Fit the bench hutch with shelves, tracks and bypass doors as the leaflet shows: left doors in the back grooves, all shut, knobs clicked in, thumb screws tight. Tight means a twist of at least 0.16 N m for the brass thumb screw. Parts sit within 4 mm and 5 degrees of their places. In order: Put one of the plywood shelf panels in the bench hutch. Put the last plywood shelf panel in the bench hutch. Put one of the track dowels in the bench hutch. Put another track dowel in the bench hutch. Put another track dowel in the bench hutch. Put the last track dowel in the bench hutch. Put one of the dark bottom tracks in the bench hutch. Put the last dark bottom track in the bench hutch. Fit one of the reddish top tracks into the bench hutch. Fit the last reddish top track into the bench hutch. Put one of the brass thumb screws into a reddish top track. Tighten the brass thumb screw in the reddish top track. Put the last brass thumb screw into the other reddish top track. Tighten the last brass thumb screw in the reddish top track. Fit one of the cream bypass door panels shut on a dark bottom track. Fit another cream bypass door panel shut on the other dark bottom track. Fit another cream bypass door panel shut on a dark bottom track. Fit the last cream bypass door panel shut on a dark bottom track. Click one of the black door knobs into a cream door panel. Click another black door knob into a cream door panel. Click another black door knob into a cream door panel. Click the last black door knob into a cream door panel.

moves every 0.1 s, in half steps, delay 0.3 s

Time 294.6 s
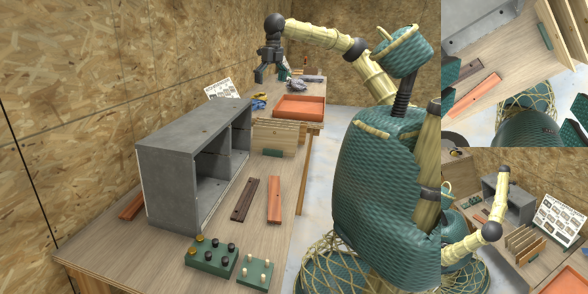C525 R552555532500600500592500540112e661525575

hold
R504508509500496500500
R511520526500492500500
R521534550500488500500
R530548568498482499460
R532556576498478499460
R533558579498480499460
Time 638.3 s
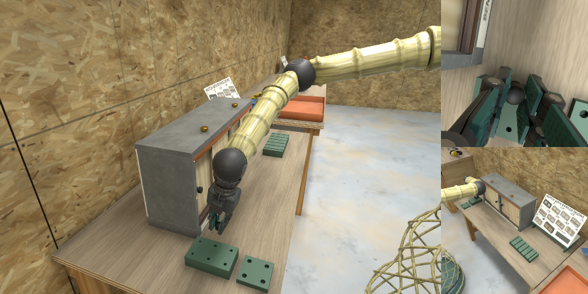C525 R497634402484596524587526458018e569536484

R541484606533514520500
R541486606533512520500
R539486606532510521500
R539490606533510522500e520486540
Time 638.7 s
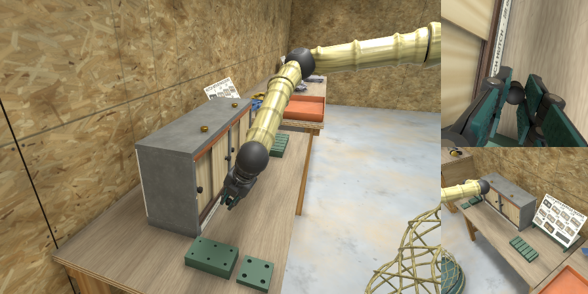C525 R506630424473585546578547458018e573529496

R538492608533508524500e521492538
R539496606532504526500e522494539
R539494606530500525500e524492540
R539494606529496527500e529494544
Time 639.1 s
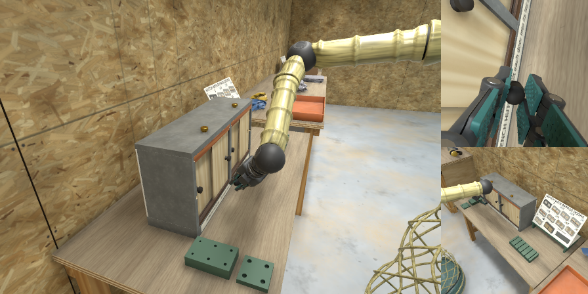C525 R514627447464567565566568466018e577525505

R537494606526494527500
R537496606524490528500
R535494605521486529500
R535494605518482530500
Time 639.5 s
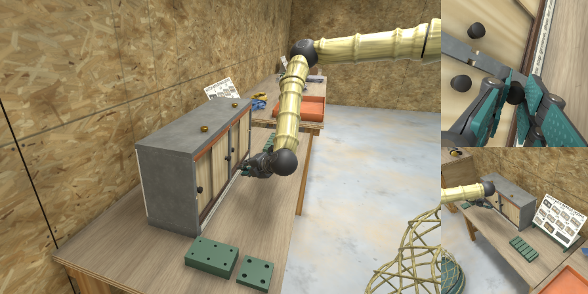C525 R523626471452544576551584483018e583523515

R535492605514480530500
R533490605510478528500
R533490605506476523500
R532488603502474522500
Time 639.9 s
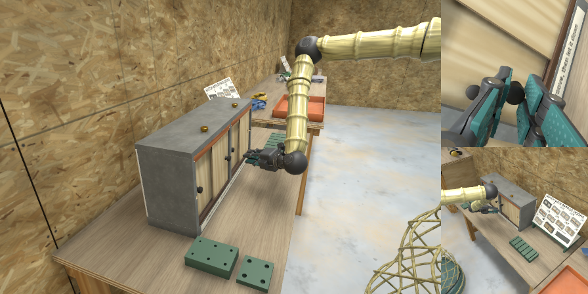C525 R530625493436521574532595501018e592520527

R531488604500472521500
R531488604497470519500
R529490604493468514500
R526490600492470511500
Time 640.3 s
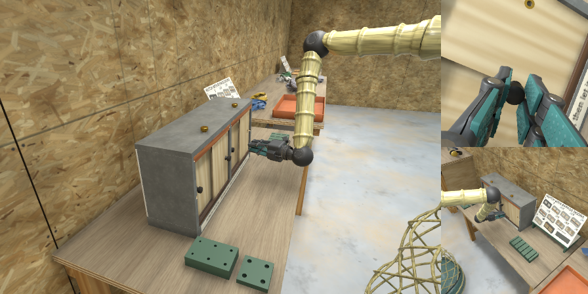C525 R537622516421506561514599508018e606514540

R521492584491476509500
R516492563493482505500
R509494534495490502500
hold
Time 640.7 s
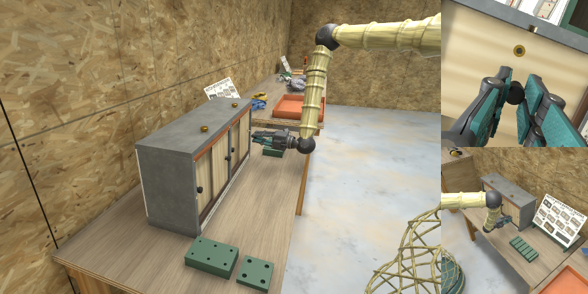C525 R542620538409500542502600504018e622508552

hold
hold
hold
R484498505
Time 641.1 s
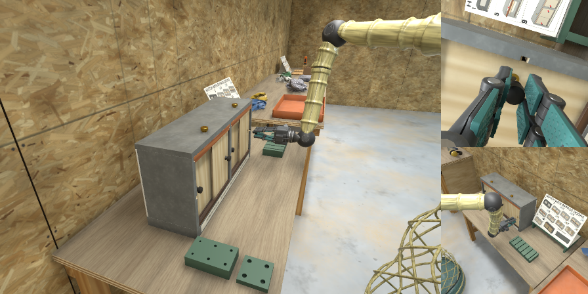C525 R544620545407500536501600501018e626506554

R468496510501500503500
R465498511
R473498508
R478496507
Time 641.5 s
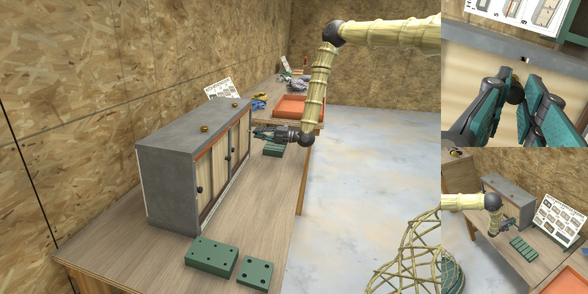C525 R542619545407500536500600501018e625507553

R485498503
R496498500
R502498496
R507498495
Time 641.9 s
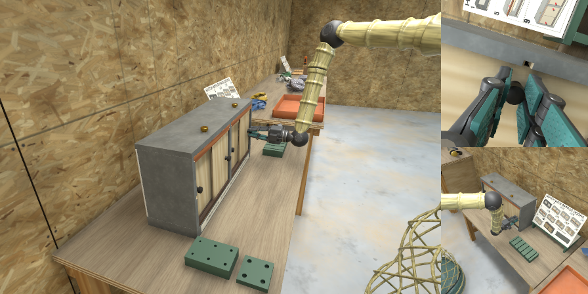C525 R537619547407499536500600501018e623507552

R513498493
R512498495
hold
hold
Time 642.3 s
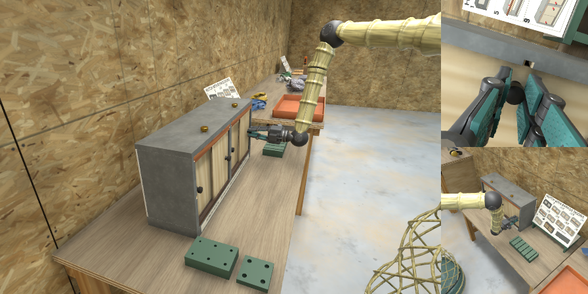C525 R537619547407499536500600501018e624507552

R499500502
R494500503
R494498503
R496498503500500500514
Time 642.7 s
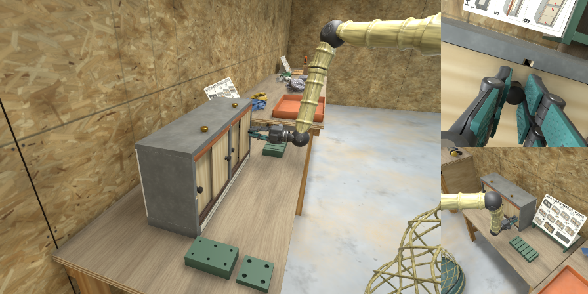C525 R538619547407499536500600501018e624507552

hold
hold
R499500497
R503500495
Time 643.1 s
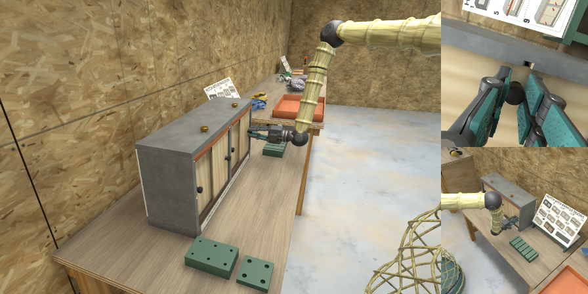C525 R537619547407499536500600501033e624507552

R522498489
R544496480
R563492470
R573486460
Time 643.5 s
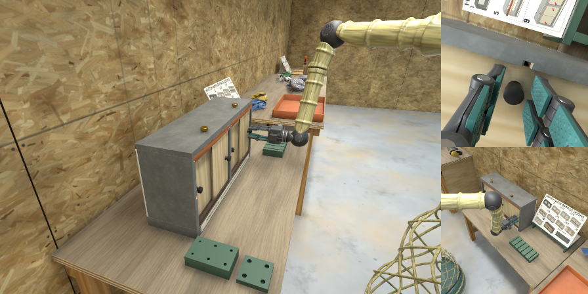C525 R539620546407500536500600501032e624507553

R581476450
R581470445
R571472451
R554476463
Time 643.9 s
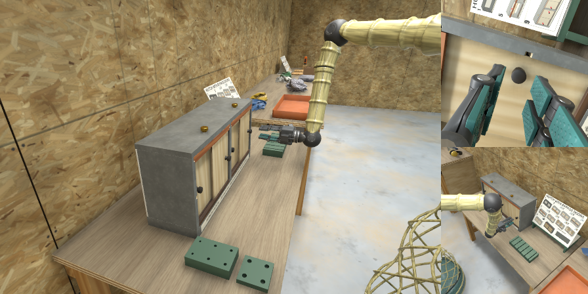C525 R554617538407500536500600501032e631505556

R529486479
R509496491
hold
hold
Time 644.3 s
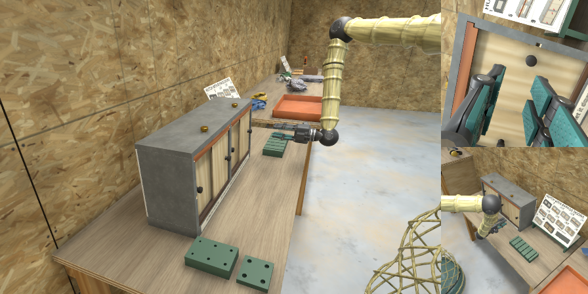C525 R566612531407500536500600501032e636503558

hold
hold
hold
hold
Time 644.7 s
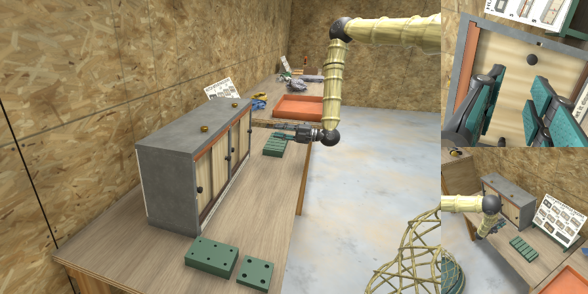C525 R566612530407499536500600501032e636503558

hold
hold
hold
hold
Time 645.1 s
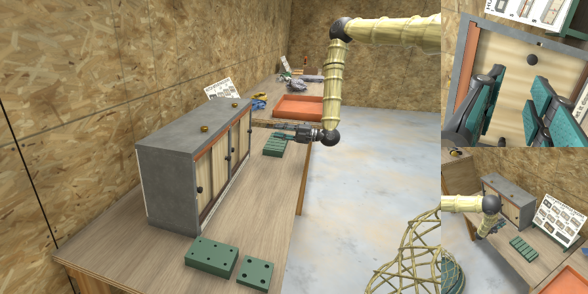C525 R566612530407499536500600501032e636503558

hold
hold
hold
hold
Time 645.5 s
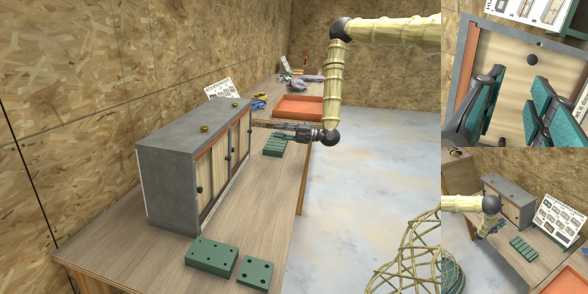C525 R566612530407499536500600501032e636503558

done
